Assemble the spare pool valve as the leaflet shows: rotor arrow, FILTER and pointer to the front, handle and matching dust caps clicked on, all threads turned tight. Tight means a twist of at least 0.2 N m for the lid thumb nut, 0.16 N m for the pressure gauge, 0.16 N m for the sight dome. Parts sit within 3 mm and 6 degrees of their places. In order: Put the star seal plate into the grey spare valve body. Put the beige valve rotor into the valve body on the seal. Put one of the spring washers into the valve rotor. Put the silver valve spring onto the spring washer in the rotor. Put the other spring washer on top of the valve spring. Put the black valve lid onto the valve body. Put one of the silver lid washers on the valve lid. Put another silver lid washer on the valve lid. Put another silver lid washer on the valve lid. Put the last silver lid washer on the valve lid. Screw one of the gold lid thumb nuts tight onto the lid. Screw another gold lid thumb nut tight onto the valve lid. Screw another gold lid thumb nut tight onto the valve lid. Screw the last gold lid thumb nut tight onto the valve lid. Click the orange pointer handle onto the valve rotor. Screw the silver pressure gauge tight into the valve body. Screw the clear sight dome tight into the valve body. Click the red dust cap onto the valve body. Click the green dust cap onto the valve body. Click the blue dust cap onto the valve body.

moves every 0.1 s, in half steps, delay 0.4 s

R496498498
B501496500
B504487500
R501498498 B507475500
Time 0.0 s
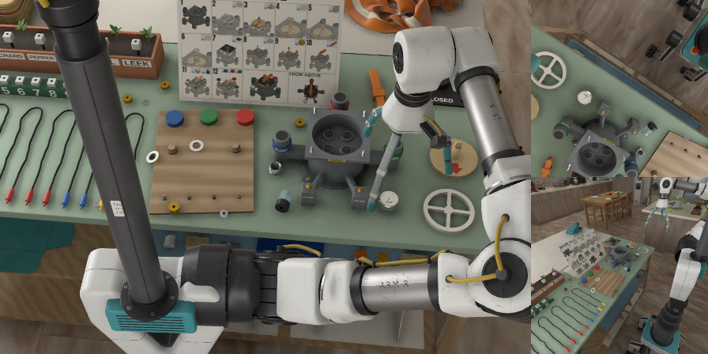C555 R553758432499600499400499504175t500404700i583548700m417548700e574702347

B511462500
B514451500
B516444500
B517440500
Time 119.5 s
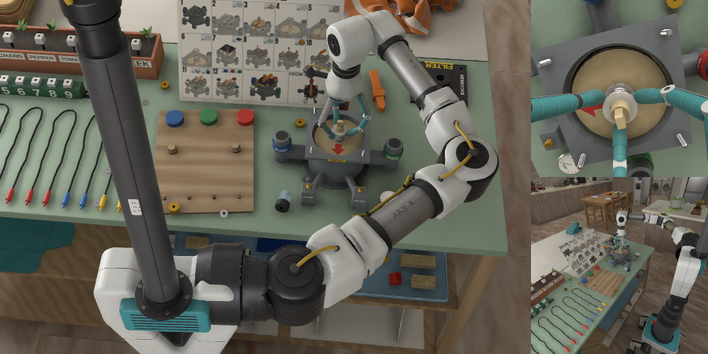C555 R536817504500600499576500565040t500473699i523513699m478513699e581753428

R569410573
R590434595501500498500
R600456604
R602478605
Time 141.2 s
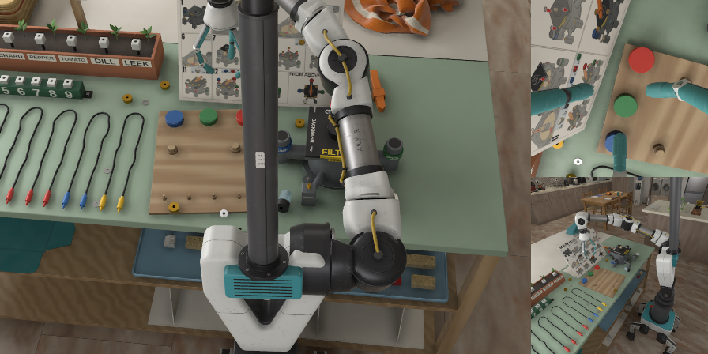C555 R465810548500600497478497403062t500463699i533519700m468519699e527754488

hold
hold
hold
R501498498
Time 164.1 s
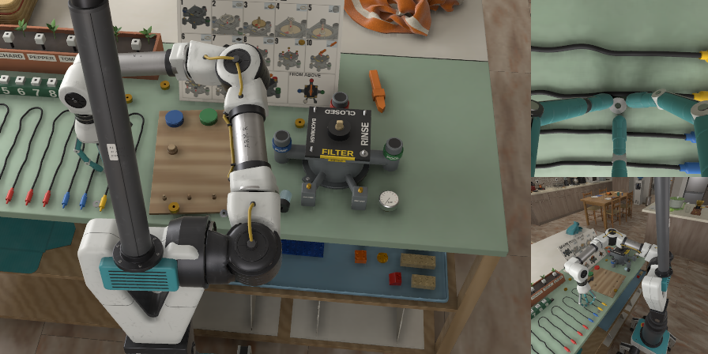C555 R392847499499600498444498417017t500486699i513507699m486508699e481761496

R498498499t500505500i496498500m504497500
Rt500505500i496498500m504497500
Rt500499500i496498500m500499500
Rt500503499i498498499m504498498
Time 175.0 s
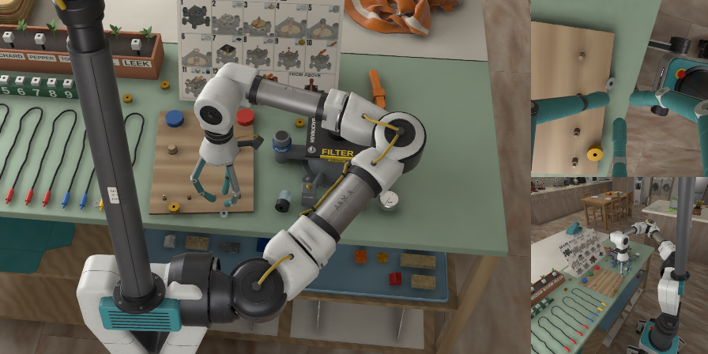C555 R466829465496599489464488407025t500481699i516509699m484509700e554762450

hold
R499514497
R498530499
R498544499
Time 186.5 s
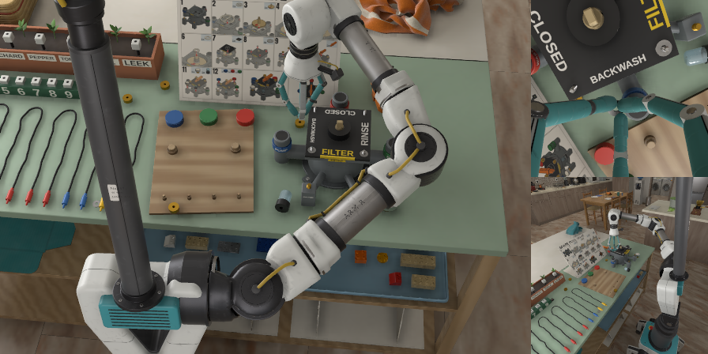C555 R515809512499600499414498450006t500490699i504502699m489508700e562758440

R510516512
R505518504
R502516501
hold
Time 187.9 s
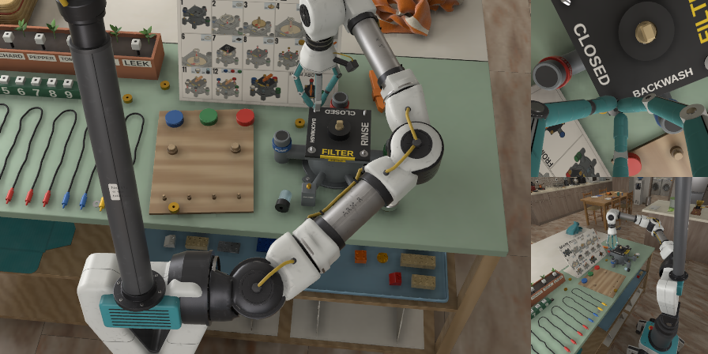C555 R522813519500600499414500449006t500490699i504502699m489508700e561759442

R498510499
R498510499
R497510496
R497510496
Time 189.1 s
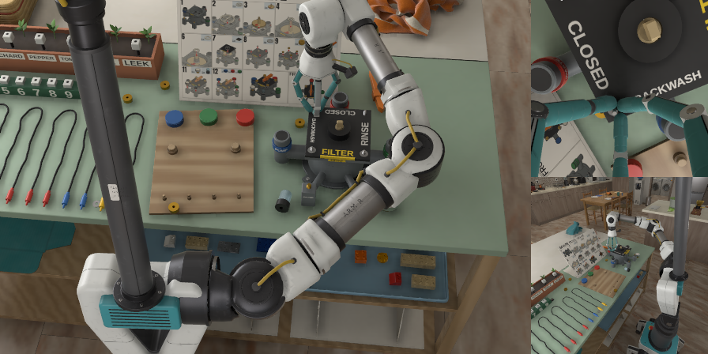C555 R522818519500600500414500450006t500490699i504502698m489508700e562761441

hold
R498496499t500504499i497499499
Rt500501500i501501500m502497499
R496494498t500496500i508505501m498499499
R496492498t500493500i511507501m496501500
R497490496t500493500m495502500
R497488496m497502500
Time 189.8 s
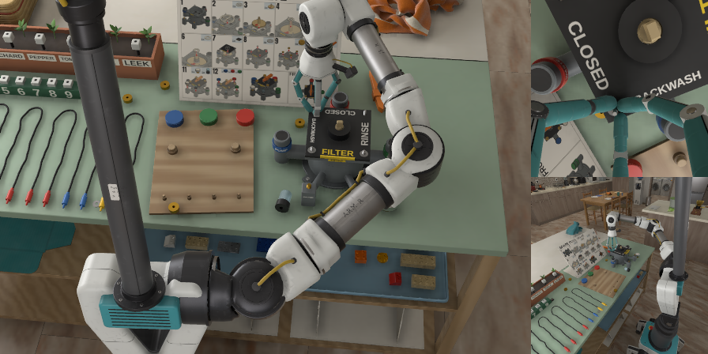C555 R522818519500600499414500450006t500490699i504502698m489508700e562761441

R495472497t500499500
R486456493
R454452484502498501500
R420460472500494500500
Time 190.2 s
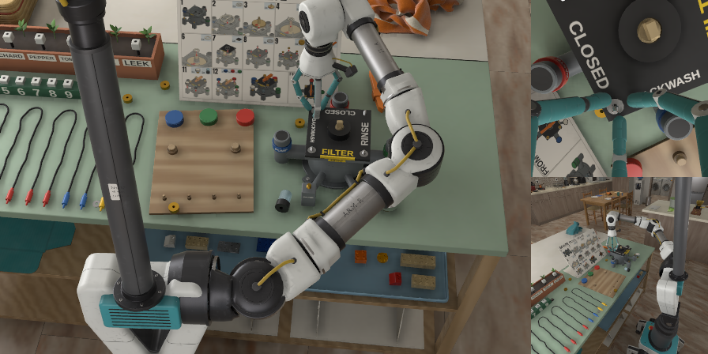C555 R522817519500600499414500449022t500482699i514509699m485509699e562761441

R385476462500492500500
R362488455500488500500
R351500450499488502500e462484537
R346506447499488502500
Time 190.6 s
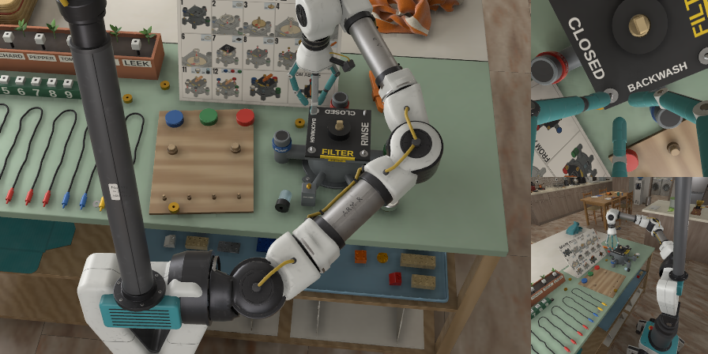C555 R514810516500600500415500448022t500482699i515509699m485509699e560758442

R346510447499488502500
R346514447499488502500
R346518447499486502500
R347520448499486502500
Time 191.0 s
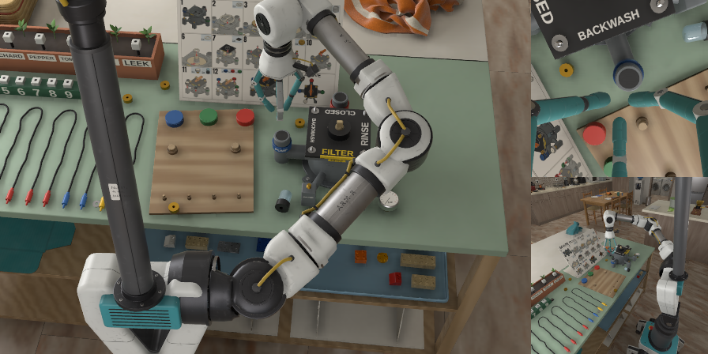C555 R493810510500600500418500443022t500482699i515509699m485509699e554755448

R348522446499488502500e420490555
R348524446499488502500e414490554
R348526446499488502500e408494553
R347530448499486502500e399498553
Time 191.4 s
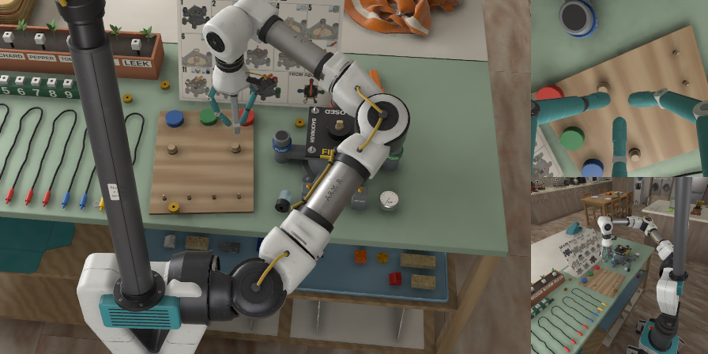C555 R468813501500600500422500437022t500482699i515509699m485509699e543753457

R349532449499488502500
R350534447499488502500
R350536447499488502500
R351540450501486503500
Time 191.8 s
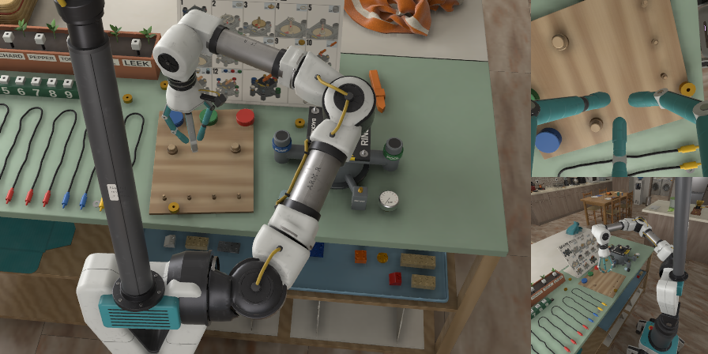C555 R443817493500600499427499432022t500482699i515509699m485509699e527751466

R354544449501486503500
R359548451501488503500
R371550455499488502500
R386552460499490502500
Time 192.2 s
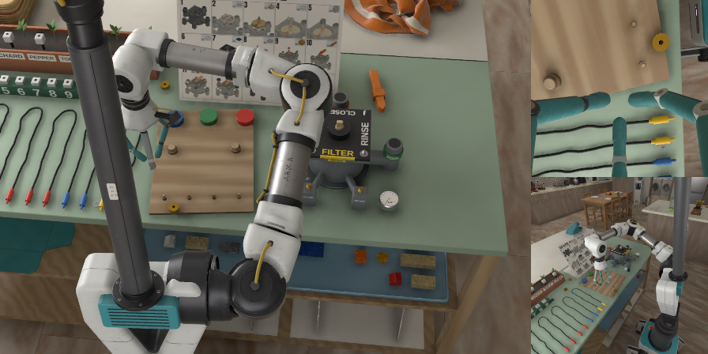C555 R419823485500600499432499427022t500482699i515509699m485509699e507752473

R408556469499492502500
R432556476501494503500
R457554483501496503500
R478548490
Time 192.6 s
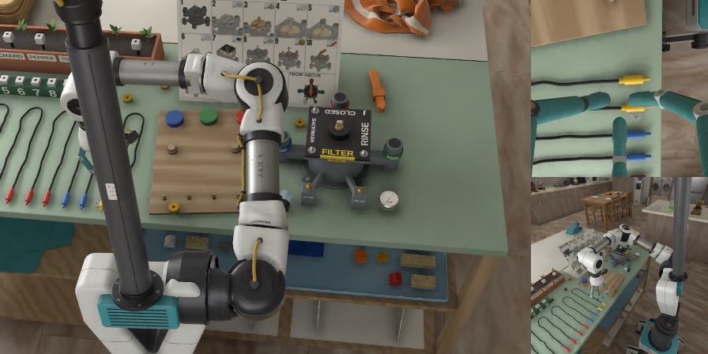C555 R397832477500600498437498422022t500482699i515509699m485509699e486755476

R491532496
hold
hold
hold
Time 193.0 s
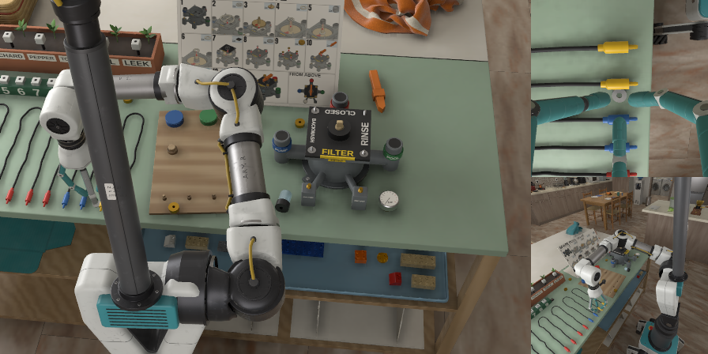C555 R388841474499600498439498421022t500482699i515509699m485509699e478760477

hold
hold
hold
hold
hold
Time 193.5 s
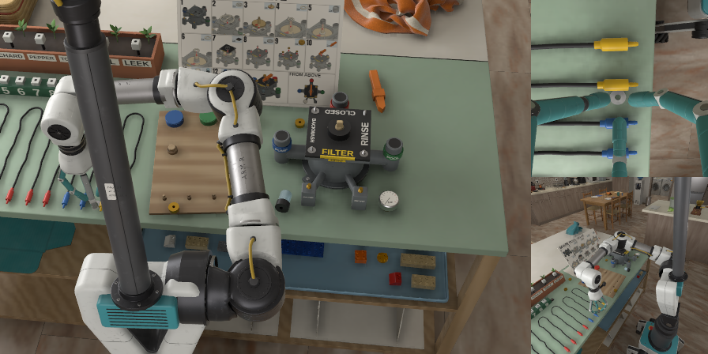C555 R388843474498600498439498421022t500482699i515509699m485509699e477761478

R501502498t500505500i496497500m504498500
R501506498
R503510499t500505500i496497500m504498500
R501512498t500501500i499499500m500499500
R501514498t500509497i489494496m511494496
R499514497t500501500i499499500m501499500
R499514497t500505499i494497498m506497498
R497512496t500512496i484491493m515491494
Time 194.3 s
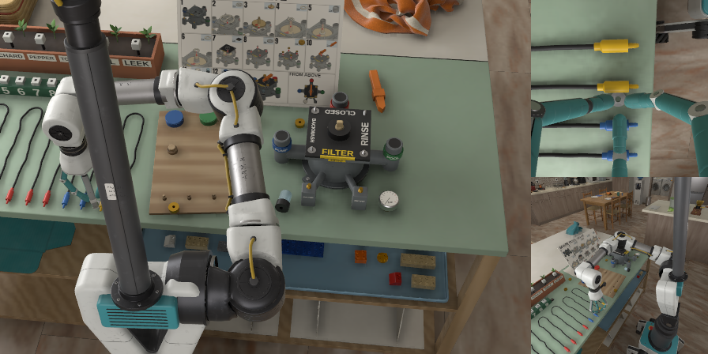C555 R388844474498600498439498421012t500488699i511506699m489507699e478762478

R497510496t500498501i503502501m498501501
hold
R498498499
Rt500495502i503502502m497502502
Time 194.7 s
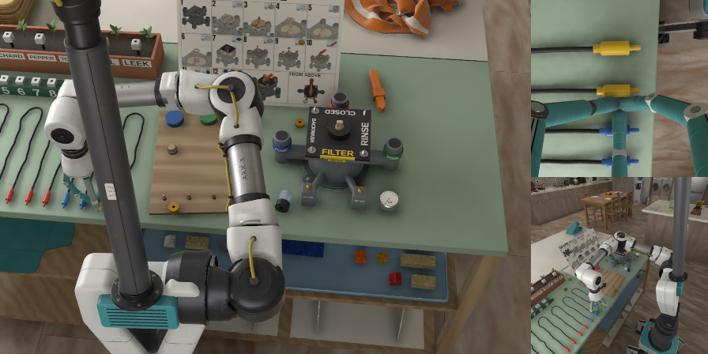C555 R389847474498600498439498421001t500493698i505503698m494503697e478763478

Rt500495502i503502502
Rt500495502
Ri503501501
Rm501499499
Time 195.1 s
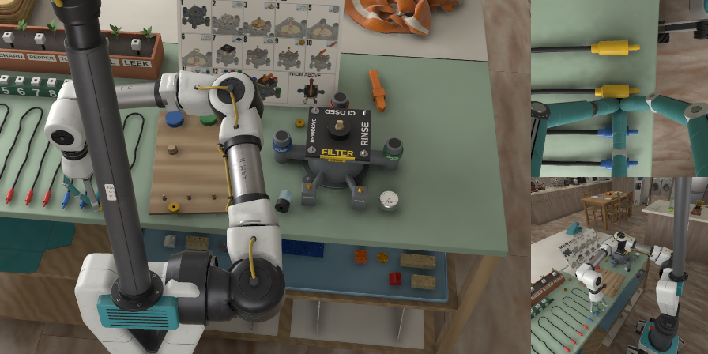C555 R388847474498600498439498421004t500493698i507504698m492505699e478763478

Ri500500499
R498498499t500496501
Ri499500500
Rt500496501
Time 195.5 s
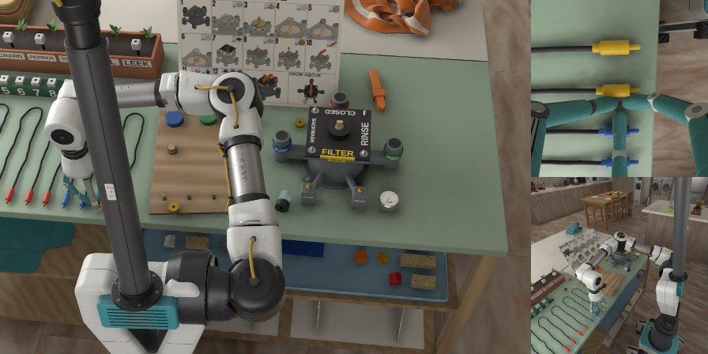C555 R388847474498600498439498421009t500491699i510506700m490506700e478763478

Rt500501499
Rt500502499
R499500497t500498500i504502500m496503501
R499502497m495503500
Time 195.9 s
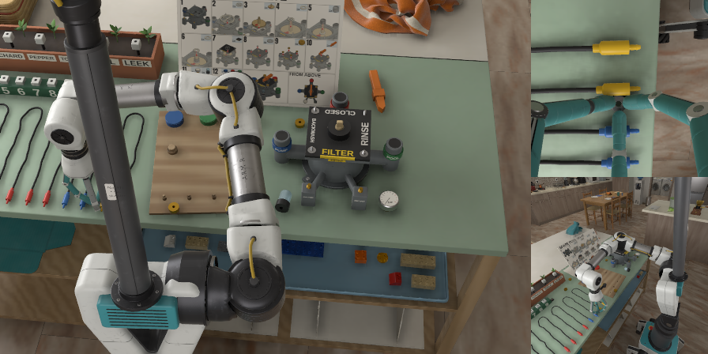C555 R388847474499600498439498421010t500487700i509506699m491505699e478763478

Rt500497500
R499502497
hold
hold
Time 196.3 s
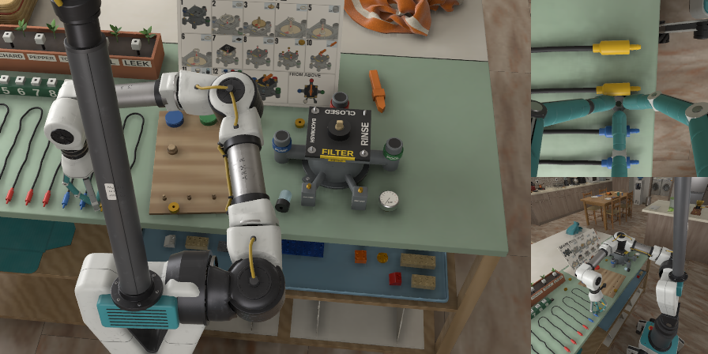C555 R388847474498600498439498421015t500486700i512507700m488507700e478763478

hold
Rt500499500
hold
Rt500503500i497498500m503498500
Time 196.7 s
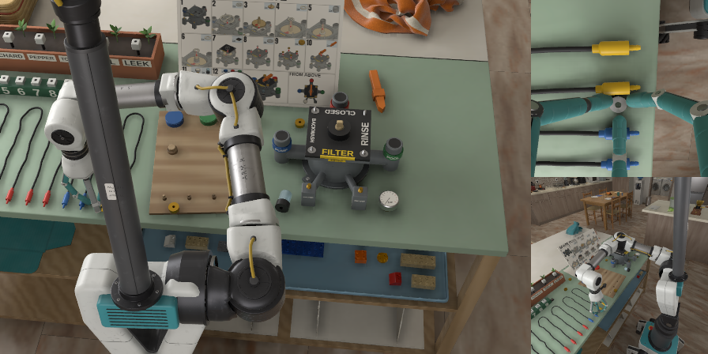C555 R388847474498600498439498421017t500485699i513507700m487508699e478763478

Rt500504500i496497500
R498500499t500504500i496497500m504498500
Rt500504500i495498500m504498500
Rt500504500i495498500
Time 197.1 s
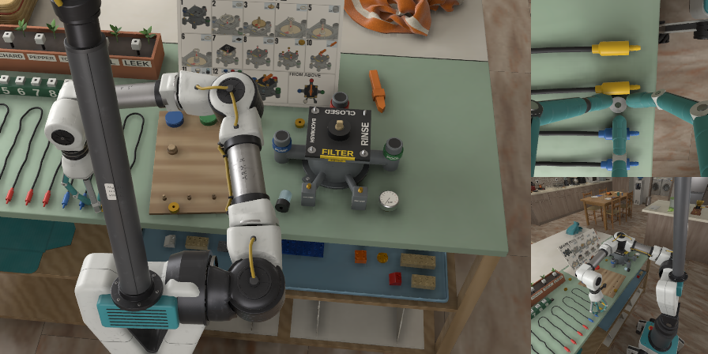C555 R388847474499600498439498421018t500485699i513507700m487508699e478763478

Rt500505500i495497500m504498500
Rt500505500i495497499m499500500
Rt500502499i496498498m503498499
Rt500504498i493496497m506497498
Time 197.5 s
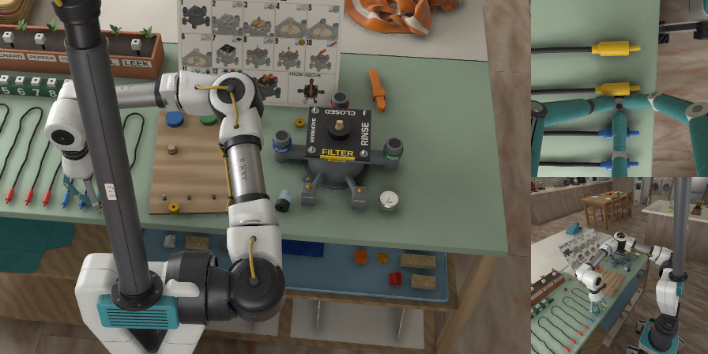C555 R388847474499600498439498421008t500490699i509505700m491505699e478763478

hold
R498498499m506497498
R498486499
R498476499
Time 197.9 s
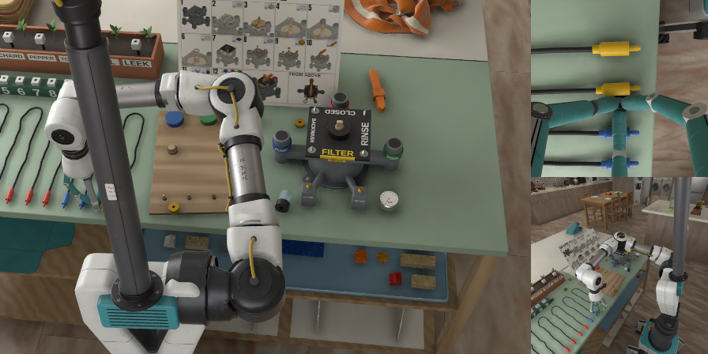C555 R389847474499600498439498421006t500492699i508505700m491505700e478763478

R498476499
R499484497
hold
hold
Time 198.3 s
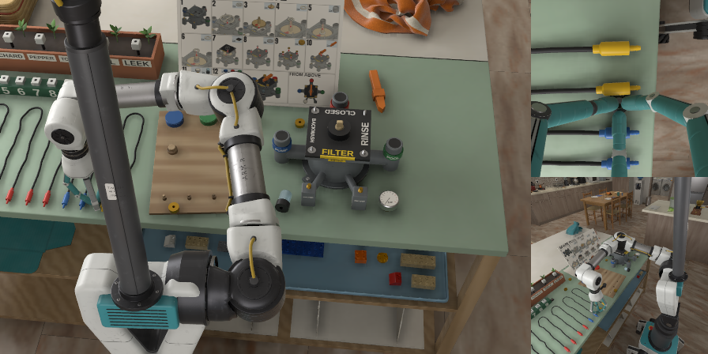C555 R388846474499600498439498421006t500492699i508505700m491505700e478762478

hold
R498482499
R502466501
R510452503
R525446503
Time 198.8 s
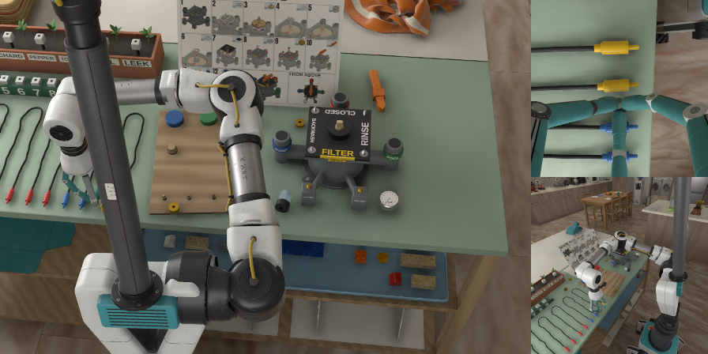C555 R389844474498600498439498421006t500492699i508505700m491505700e478762478

R547446509
R570446516
R590446521
R603450526
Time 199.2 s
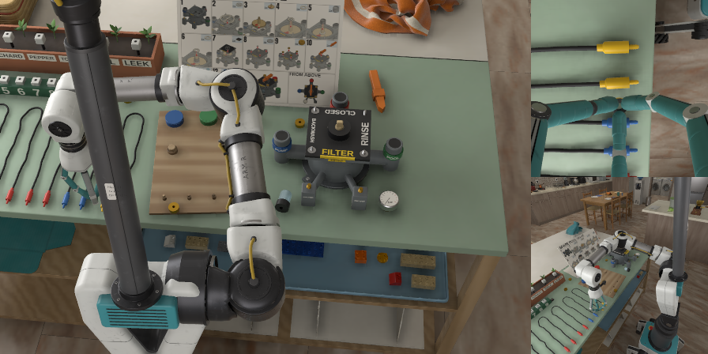C555 R389839475498600498439498421005t500492699i507505700m491505700e480758477

R609454527501498498500
R613458528
R613460528
R615462529
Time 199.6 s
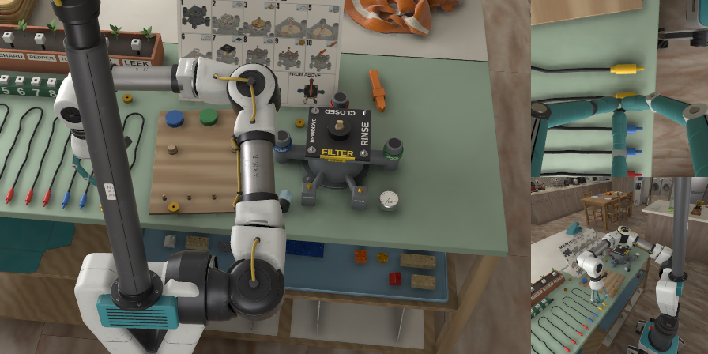C555 R401830478498600499439498421005t500492699i507504700m491505700e494755476

R616464527
R617466528
R617468528
R617470528
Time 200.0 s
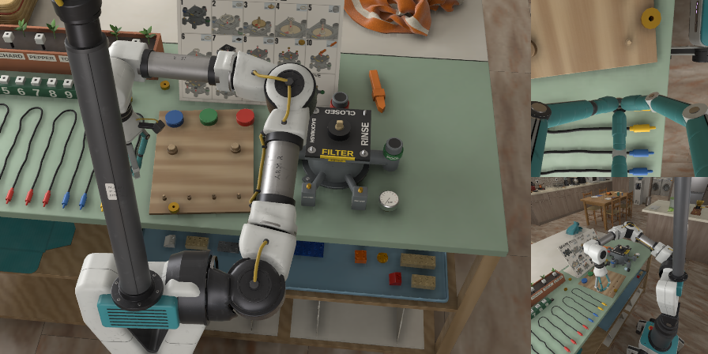C555 R420823483498600499440498420005t500492699i507504700m491505700e512753473

R617472528e587500453
R617472530e586506451
R617472530502500496500e580506450
R617474528e575510450
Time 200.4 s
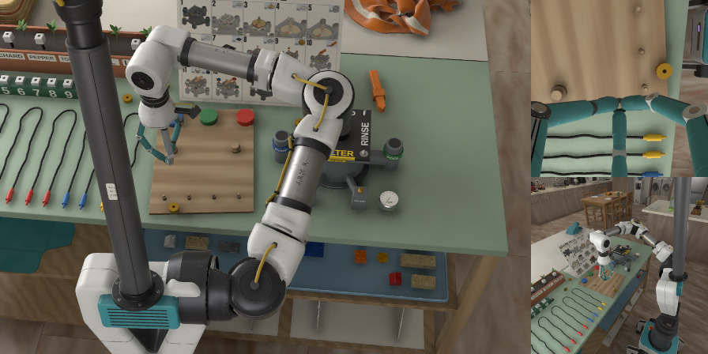C555 R440818488498600499440498420005t500492699i507504700m491505700e529754466

R617476528
R617476528
R617478530
R615478529
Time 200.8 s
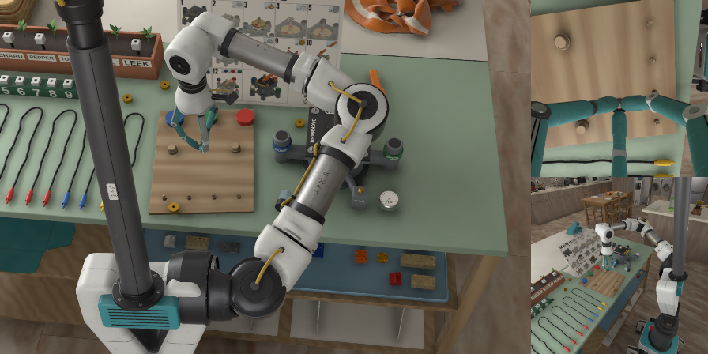C555 R462813494499600499440499420005t500492699i507504700m491505700e543755458

R615480529
R614482526m503498499
R612482526501498498500t500500501i499499501m500500501
R580488519t500503501i497498501m503499501
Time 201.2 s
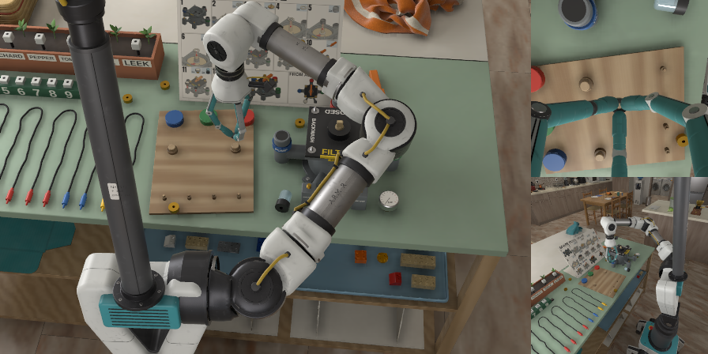C555 R479810498499600499440499420000t500494699i505503699m494504699e553757450

R542492509i497498500m503498500e512498484
Rt500502499m502499499e503494495
Rt500506498i492495497m507496497
hold
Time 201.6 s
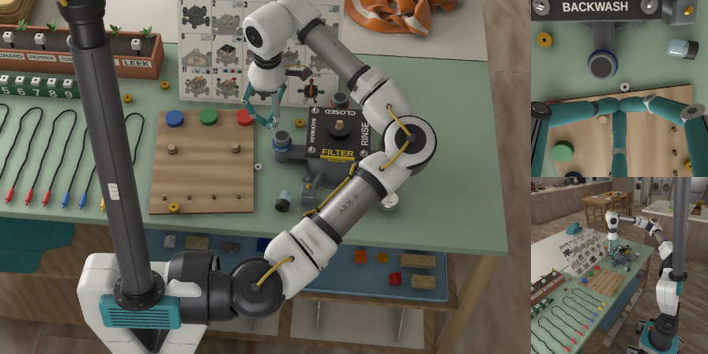C555 R498808503499600499441499420001t500493699i505503700m493504699e560759443

Rt500506498i492495497
hold
hold
R493506497500496500500t500503498i495497497m504497498
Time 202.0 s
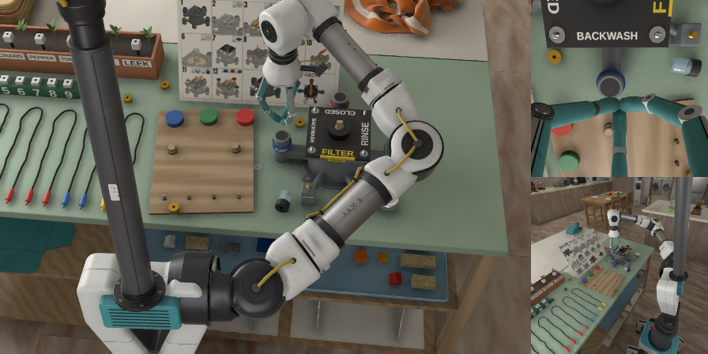C555 R501807504499600499441499419000t500494700i504503700m494503700e561758442

R483518494500488500500t500496499i502501498m498501499
R476530490500470500500t500491500i508504499m493504500
R470536488500450500500t500490500i509505500m492505500
R466540488500432500500
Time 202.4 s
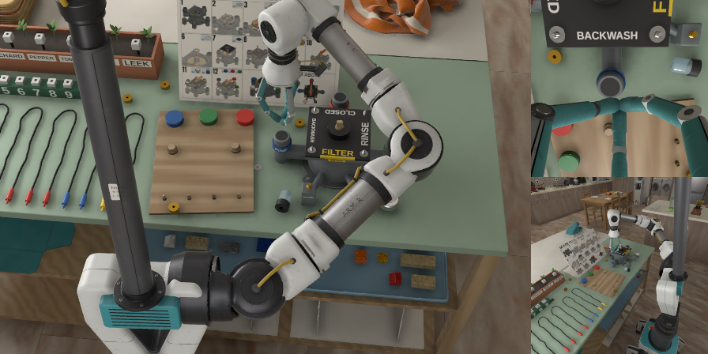C555 R501807504499600500441499419000t500495700i504503700m494503700e561758442

R462546486498418499500
R460548485498412499500
R462552486498408499500e495526515
R464548487500412500500e497522512
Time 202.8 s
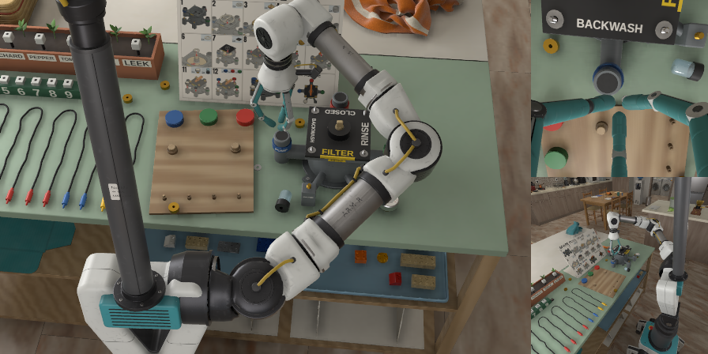C555 R497813502499600499461499408018t500484699i513507700m487508699e560761443

R468546489500420500500e497520510
R474552490500438500500
R481562493500460500500
R489572495500478500500
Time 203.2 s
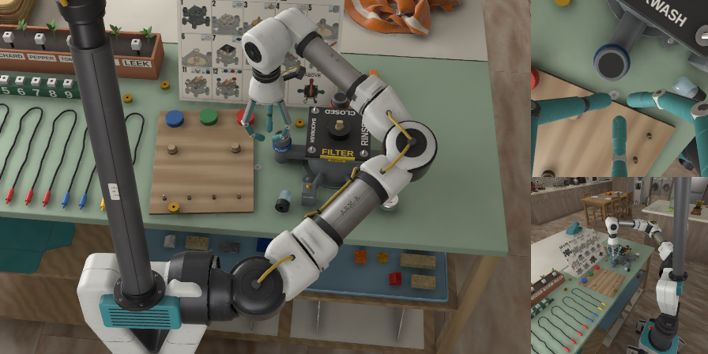C555 R492821501500600498505498400020t500483699i514508700m486508699e559765446

R493576497
R497568496
R497556496
R499536497
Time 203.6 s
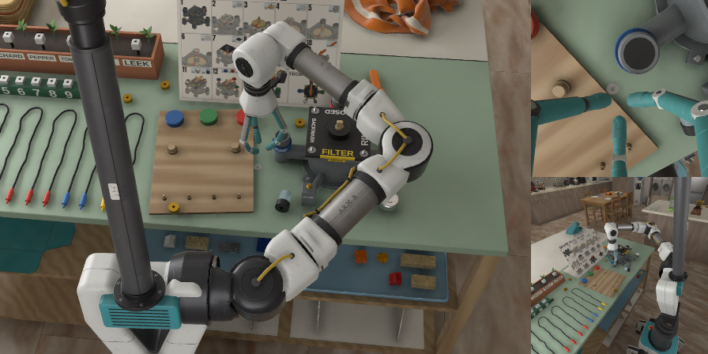C555 R488832499501600498539498408020t500483699i514508700m486508699e558769448

R498520499
hold
hold
hold
